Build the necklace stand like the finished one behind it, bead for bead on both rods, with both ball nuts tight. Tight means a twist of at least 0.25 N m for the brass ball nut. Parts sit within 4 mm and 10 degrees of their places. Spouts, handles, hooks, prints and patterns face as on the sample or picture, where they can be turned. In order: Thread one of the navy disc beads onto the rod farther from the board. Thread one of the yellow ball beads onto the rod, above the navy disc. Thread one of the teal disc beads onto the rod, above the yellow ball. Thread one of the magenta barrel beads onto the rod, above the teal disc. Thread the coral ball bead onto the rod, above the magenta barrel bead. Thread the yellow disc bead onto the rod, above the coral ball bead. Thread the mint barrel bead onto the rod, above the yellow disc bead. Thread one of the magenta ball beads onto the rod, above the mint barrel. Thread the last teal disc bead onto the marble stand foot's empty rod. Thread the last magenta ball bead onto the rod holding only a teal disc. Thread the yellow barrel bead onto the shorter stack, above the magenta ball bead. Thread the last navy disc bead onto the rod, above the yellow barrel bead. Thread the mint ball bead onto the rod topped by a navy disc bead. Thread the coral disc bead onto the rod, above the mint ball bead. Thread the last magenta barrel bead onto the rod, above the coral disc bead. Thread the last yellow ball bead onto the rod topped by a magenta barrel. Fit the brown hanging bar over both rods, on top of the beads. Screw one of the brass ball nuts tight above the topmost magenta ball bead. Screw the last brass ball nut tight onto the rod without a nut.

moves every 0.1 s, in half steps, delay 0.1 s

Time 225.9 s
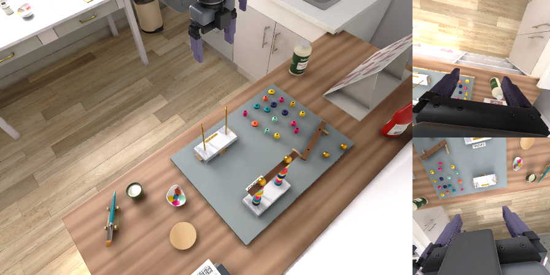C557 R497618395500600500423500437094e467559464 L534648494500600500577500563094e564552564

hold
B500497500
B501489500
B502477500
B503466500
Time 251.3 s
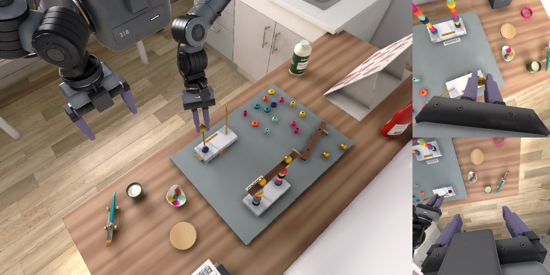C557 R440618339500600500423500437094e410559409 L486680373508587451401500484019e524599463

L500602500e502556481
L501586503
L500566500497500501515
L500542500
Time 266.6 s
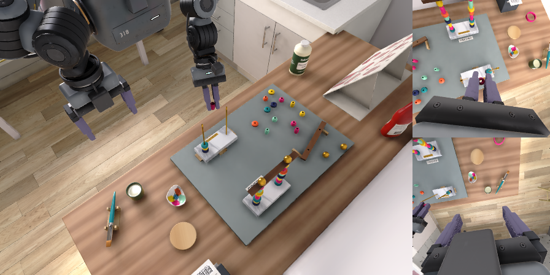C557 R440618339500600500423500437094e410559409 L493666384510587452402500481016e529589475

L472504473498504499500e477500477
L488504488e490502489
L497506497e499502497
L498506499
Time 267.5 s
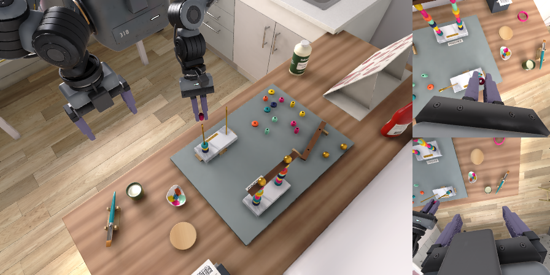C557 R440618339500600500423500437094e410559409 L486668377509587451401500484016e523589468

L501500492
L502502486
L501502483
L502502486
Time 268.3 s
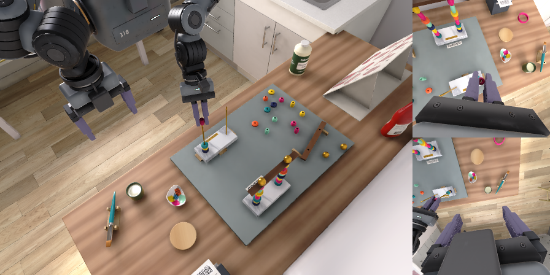C557 R440618339500600500423500437094e410559409 L486670373509587451401500484016e521591466

L499526502
L500538500
L500556500
L500572500
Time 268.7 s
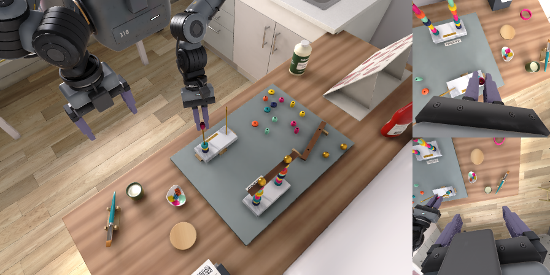C557 R440618339500600500423500437094e410559409 L486677373508587451401500484016e522594465

L500580500
L500580500
L500568500e501534487
L500552500499502502514e499524491
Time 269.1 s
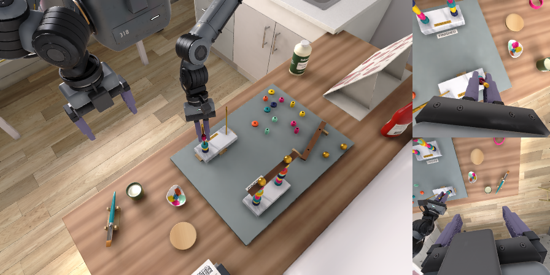C557 R440618339500600500423500437094e410559409 L486694373509587451401500484016e523604461

L500532500e502516496
L502518501500500500500e502514496
Le501506498
L500502500
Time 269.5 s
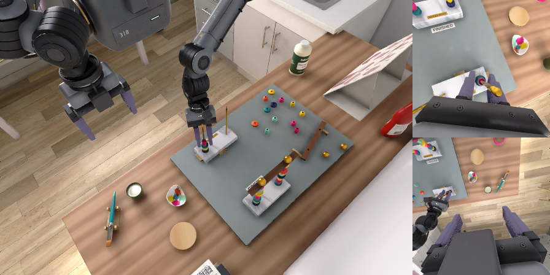C557 R440618339500600500423500437094e410559409 L486701373508587451401500484030e523608460

hold
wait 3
L498498504
L498494510
L495484526
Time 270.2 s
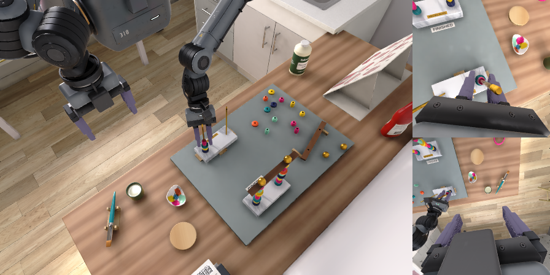C557 R440618339500600500423500437094e410559409 L486700374508587451401500484030e523608460

L496476544
L507478564500498500500
L523484577500496500505
L547498579502492501500
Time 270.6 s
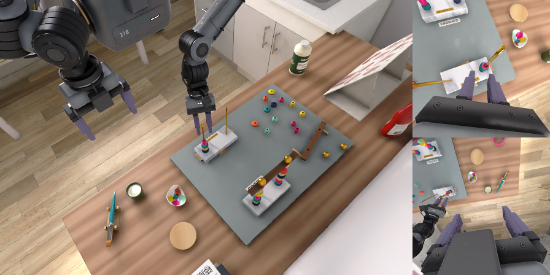C557 R440618339500600500423500437094e410559409 L487696385508586450401500483030e528604465

L567510572502490501500e549494564
L577516568500490500500e550498571
L582516563500492500500
L585516560500492500500
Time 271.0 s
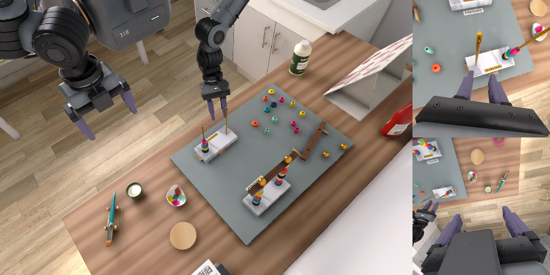C557 R440618339500600500423500437094e410559409 L502698401512586451403500476035e539602479

L586516559500490500500
L585516560502490501500e535512585
L586516559500490500500e530514587
L586516559501490498500e526518587
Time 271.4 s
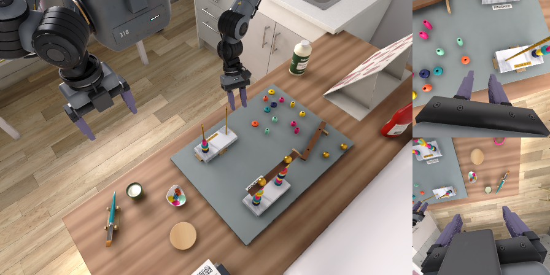C557 R440618339500600500423500437094e410559409 L521701414515587452405499470035e548606498

L583516560500490500500e523530595
L584516558500490500500e518540595
L580516556500492500500
L565512545500494500500
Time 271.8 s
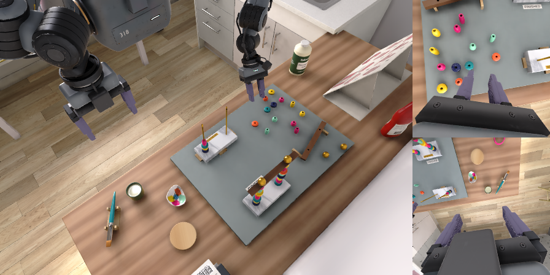C557 R440618339500600500423500437094e410559409 L539705427518587454407500463035e554612519

L550510535501494498500e501530553
L531510520e501528533
L513512510500498500500
L504510502
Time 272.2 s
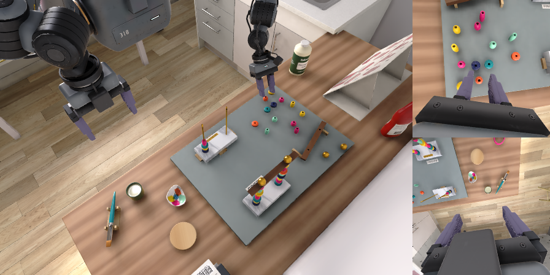C557 R440618339500600500423500437094e410559409 L549707434520587454408500460035e554618532

L502512501
hold
hold
hold
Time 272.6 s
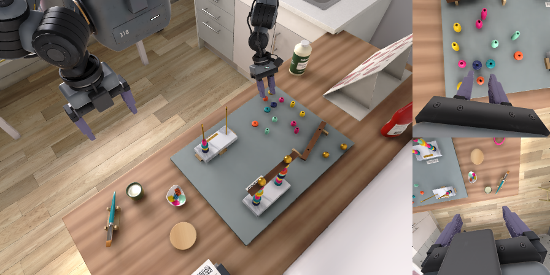C557 R440618339500600500423500437094e410559409 L549709434520587454409500459035e554619532

L498504499
L498510499
L500522500
L502532501500500500482
L500530500
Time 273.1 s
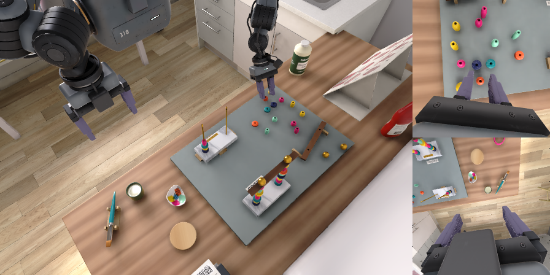C557 R440618339500600500423500437094e410559409 L549711434520587454409500459035e554620531

L500522500
L500512500
hold
hold
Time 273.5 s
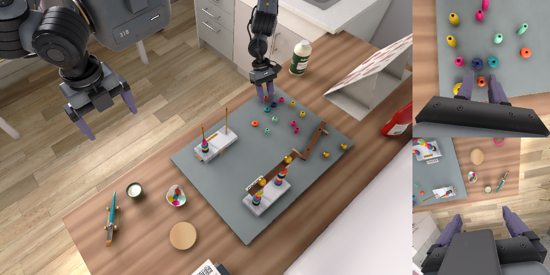C557 R440618339500600500423500437094e410559409 L549716434520587454409500459026e555623530

hold
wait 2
L500496500
L500488500
L500470500
